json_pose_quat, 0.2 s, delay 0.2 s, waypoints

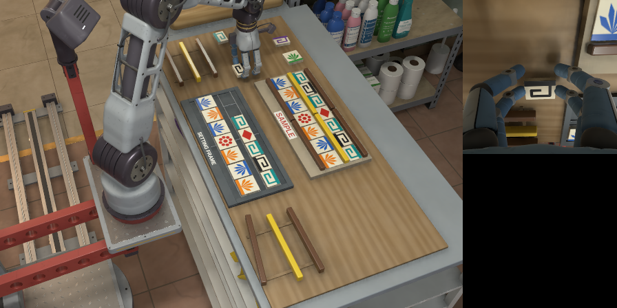R 753 240 41, 0 0 -100, 0 -100 0, 41, tips 18 -28 147, 18 28 146, -18 31 146, -18 -31 147. Base. Camera 245 -946 1165, 23 60 -77, 93 -36 0
{"arm": {"position": [0.753, 0.240, 0.041], "rotation": [0.001, 1.000, -0.002, 0.001], "gripper": 0.041, "thumb": [0.018, -0.028, 0.147], "index": [0.018, 0.028, 0.146], "middle": [-0.018, 0.031, 0.146], "ring": [-0.018, -0.031, 0.147]}, "base": [0.000, 0.000, 0.000]}

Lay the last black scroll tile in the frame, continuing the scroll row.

{"arm": {"position": [0.753, 0.240, 0.033], "gripper": 0.040, "index": [0.018, 0.029, 0.146], "middle": [-0.018, 0.018, 0.143], "ring": [-0.018, -0.017, 0.144]}}
